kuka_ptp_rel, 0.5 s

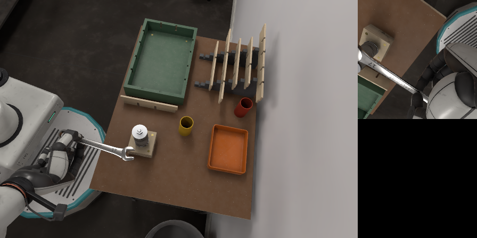R joints 28 0 122 2 105 11, 416 46 152, -11 98 -15, 2 -15 -99, 0, tips 24 55 154, 27 74 157, 9 63 89, -15 60 80, -31 59 72. Torso joints 390. Camera 701 -68 772, -8 39 -92, 93 36 7

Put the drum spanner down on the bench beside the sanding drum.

PTP_REL {A1 0.57, A2 10.19, A3 7.08, A4 11.46, A5 -18.95, A6 -1.46}
